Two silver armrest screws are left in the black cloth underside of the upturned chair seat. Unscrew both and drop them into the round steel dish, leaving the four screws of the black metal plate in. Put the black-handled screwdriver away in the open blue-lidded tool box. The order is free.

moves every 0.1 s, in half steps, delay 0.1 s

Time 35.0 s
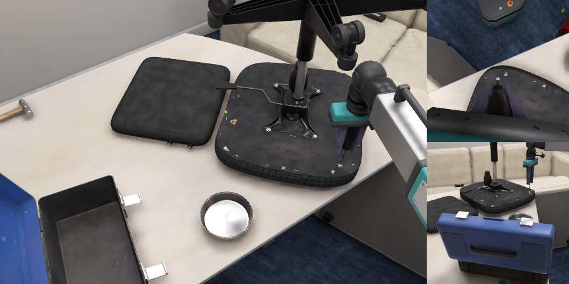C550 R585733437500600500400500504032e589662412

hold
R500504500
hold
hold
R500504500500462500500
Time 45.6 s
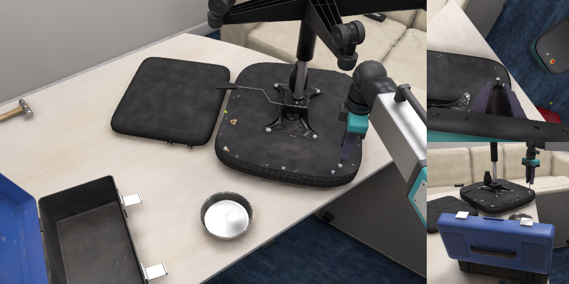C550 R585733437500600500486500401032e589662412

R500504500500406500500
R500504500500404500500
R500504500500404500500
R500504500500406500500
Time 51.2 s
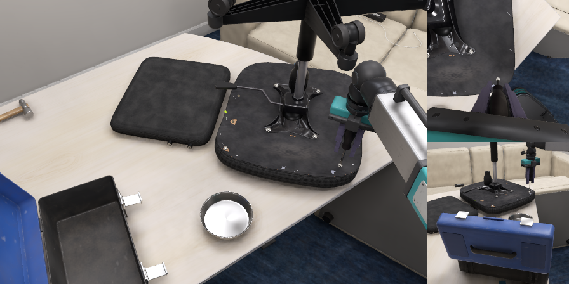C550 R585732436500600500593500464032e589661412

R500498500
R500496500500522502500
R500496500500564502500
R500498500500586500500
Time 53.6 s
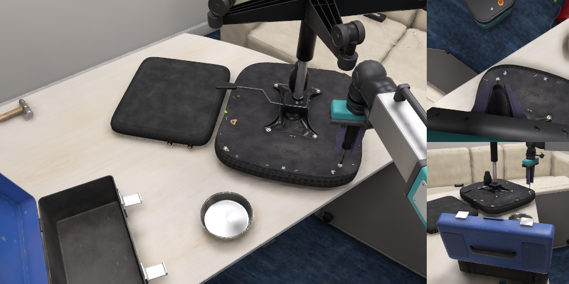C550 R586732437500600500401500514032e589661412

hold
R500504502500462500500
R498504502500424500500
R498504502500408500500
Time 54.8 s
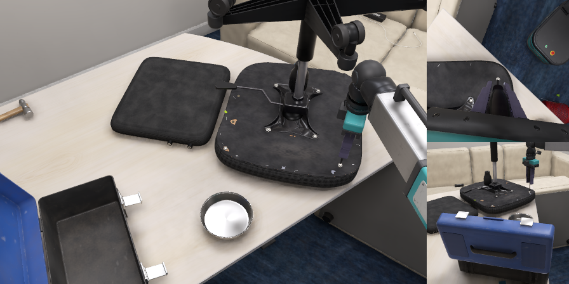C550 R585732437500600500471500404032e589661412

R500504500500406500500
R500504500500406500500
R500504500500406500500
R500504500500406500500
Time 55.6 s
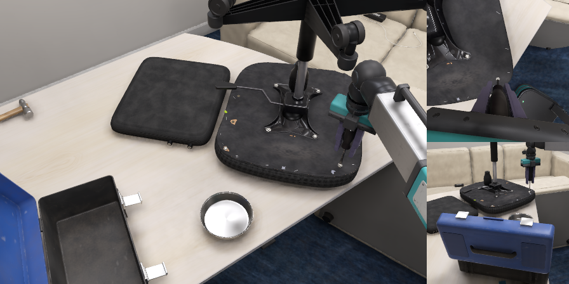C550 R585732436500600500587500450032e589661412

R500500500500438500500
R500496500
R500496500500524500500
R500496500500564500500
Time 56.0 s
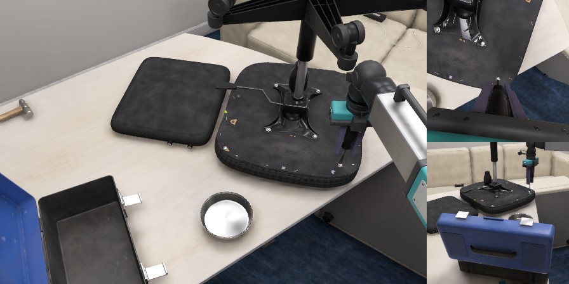C550 R585732436500600500600500492032e589661412

R500500502500586500500
R500500502500590500500
R500500500500590500500
R500498500500590500500
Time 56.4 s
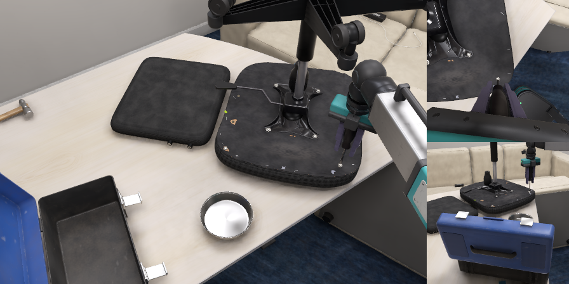C550 R585732437500600500581500441032e589661412

R500500500500592500500
R500500500500592500500
R500500500500590500500
R500500502500590500500
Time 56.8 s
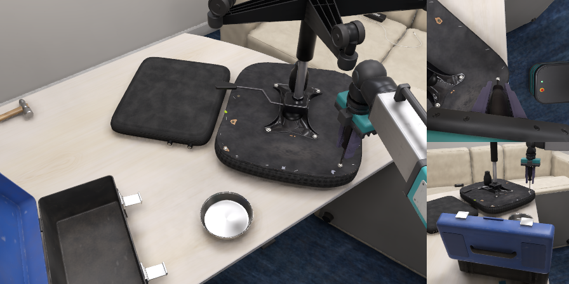C550 R585732437500600500527500404032e589661412

R500500502500592500500
R500500500500592500500
R500498500500590500500
R500498500500590500500
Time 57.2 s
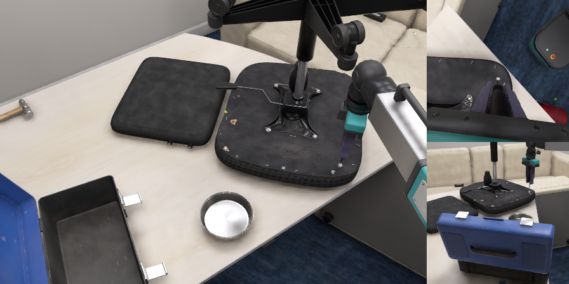C550 R585732437500600500462500408032e589661412

R500500500500590500500
R500500500500592500500
R500500500500592502500
R502500500500590502500
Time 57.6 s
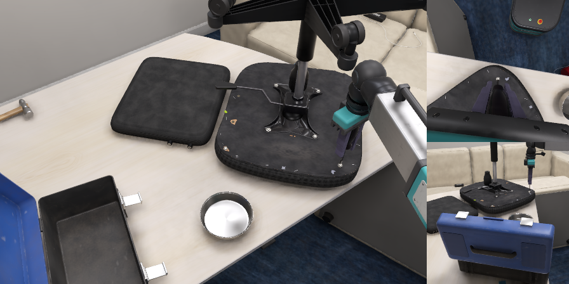C550 R585732437500600500413501450032e589661412

R502500500500590500500
R500502500498568500500
R500504500500532500500
R500504500500508500500
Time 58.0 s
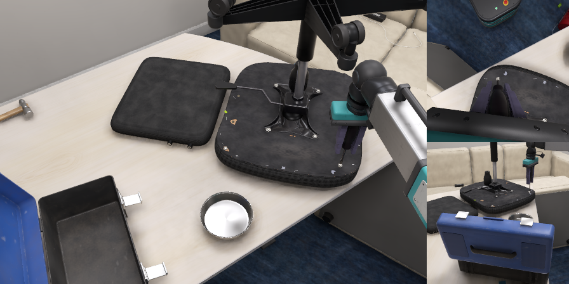C550 R585732437500600500400500509032e589661412

hold
hold
R500500500
R500496500500506500500
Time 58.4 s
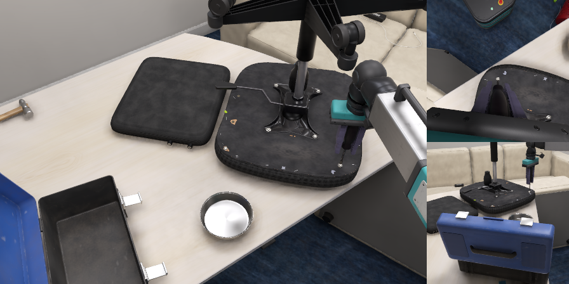C550 R585732437500600500401500513032e589661412

R500496498500536500500
R500498498500572500500
R500500500500590500500
R500500500500592500500
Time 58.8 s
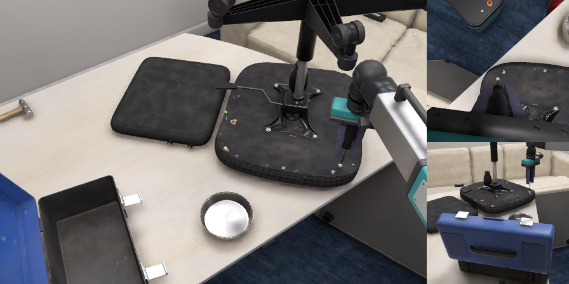C550 R586732437500600500407500538032e589661412

R500500500500592500500
R500500500500592502500
R500500500500592502500
R500500500500592500500
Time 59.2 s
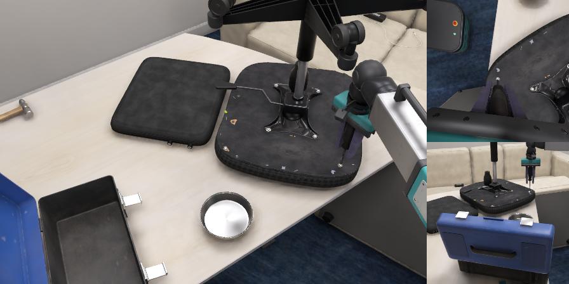C550 R586732437500600500451500587032e590661412

R500502500500570500500
R500504500500534500500
R500504500
hold
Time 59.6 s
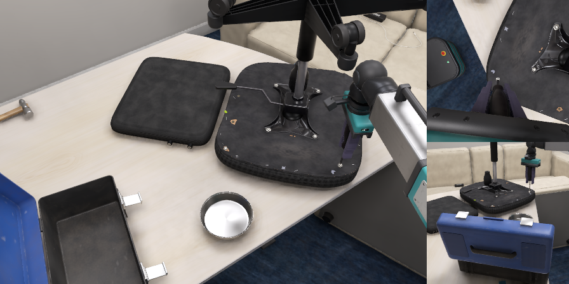C550 R586732437500600500498500600032e590661412

hold
R500504500500462500500
R500504500500424500500
R500504500500408500500
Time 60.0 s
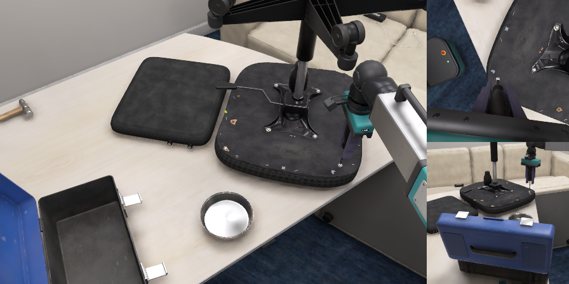C550 R586732437500600500489500599032e590661412

R500504500500406500500
R500504500500406500500
R500504502500406500500
R500504502500406498500
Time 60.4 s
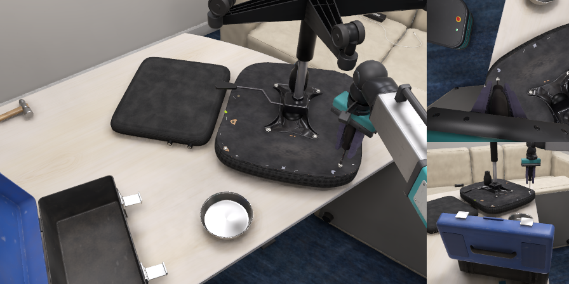C550 R585732436499600500430500572032e590661412

R500504502500406498500
R500504500500406500500
R500504500500406500500
R500504500502408500500
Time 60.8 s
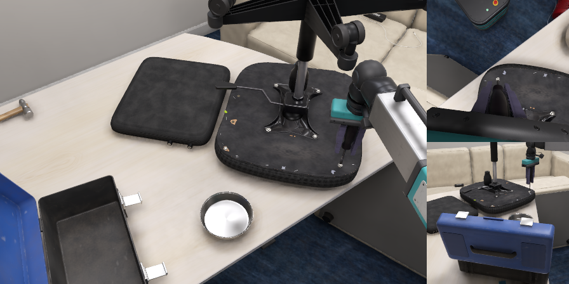C550 R585732437500600500401500512032e589661412

R500504502500408500500
R500504502500408500500
R498504502500408500500
R498504500502408500500
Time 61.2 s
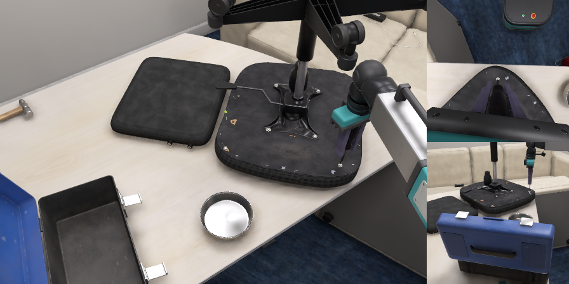C550 R585732437500600500410500455032e590661412

R498504500500408500500
R498504500500408500500
R500504500500408500500
R500504500500408500500
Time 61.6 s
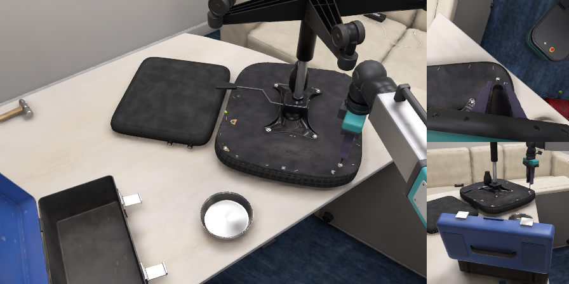C550 R585732437500600500465500406032e589661412

R498504500500408500500
R498504500500408500500
R498504500500408500500
R500504500500408500500
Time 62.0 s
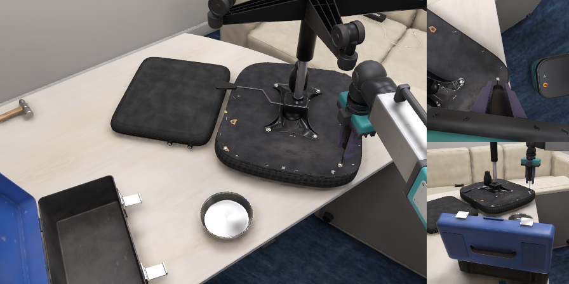C550 R585732436500600500531500405032e589661412

R500504500500408502500
R498504500500410502500
R498504500500410500500
R498504500500408500500
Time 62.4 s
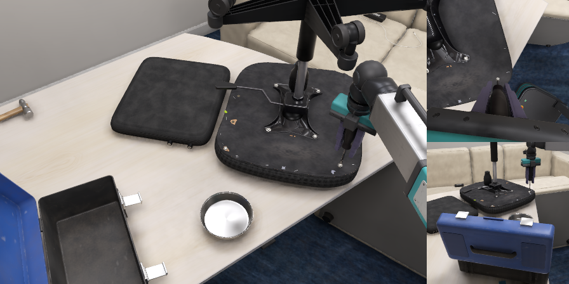C550 R585732436500600500583500445032e590661412

R498502500500424500500
R498498500500460500500
R498496500500506502500
R500496500500552502500
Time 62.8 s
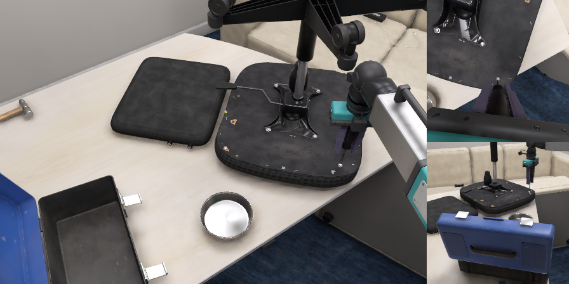C550 R585732436500600501600500492032e589661411

R502498500500580500500
R500498500498590500500
R500498502498592500500
R500500502500592500500
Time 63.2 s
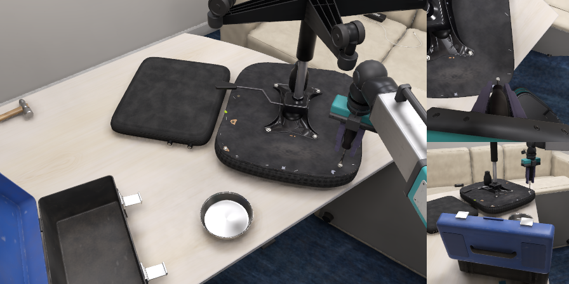C550 R585732436500600500588500453032e590661412

R500500500500592500500
R500500500500592500500
R500500500500592500500
R500500500500592500500
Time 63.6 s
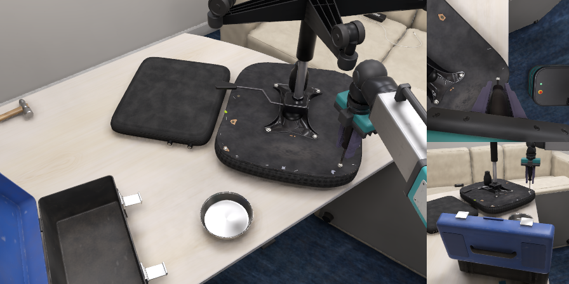C550 R585732437500600500532500405032e590661412

R500500500498592500500
R500498500498592500500
R500500500500594500500
R500500500500594500500
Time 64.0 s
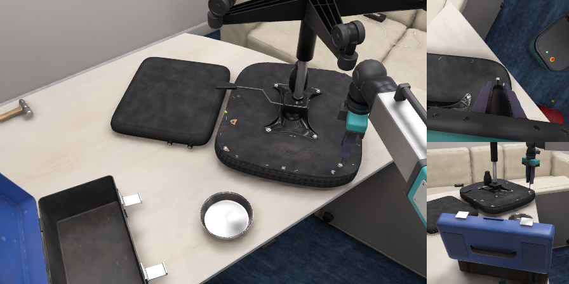C550 R585732437500600500466500406032e589661412

R500500500500592500500
R500498500500592500500
R500500500500592500500
R500500500500592500500
